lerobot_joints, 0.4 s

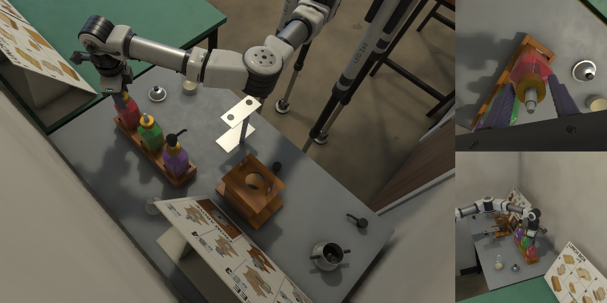R joints -17 96 86 77 85 95 164, 801 -221 160, 0 0 -100, -70 -72 -1, 46. Torso joints 629. Base. Camera 1008 329 899, -36 -27 -89, -69 72 6
{"j1.pos": -17.2, "j2.pos": 95.9, "j3.pos": 86.3, "j4.pos": 77.1, "j5.pos": 85.4, "j6.pos": 95.0, "j7.pos": 164.0, "grip.pos": 42, "t1.pos": 629.3, "forward.pos": 0.0, "left.pos": 0.0, "turn_left.pos": 0.0}

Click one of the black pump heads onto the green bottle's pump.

{"j1.pos": -19.4, "j2.pos": 99.0, "j3.pos": 83.7, "j4.pos": 79.3, "j5.pos": 82.6, "j6.pos": 97.9, "j7.pos": 161.2, "grip.pos": 46, "t1.pos": 629.3, "forward.pos": 0.0, "left.pos": 0.1, "turn_left.pos": 0.0}
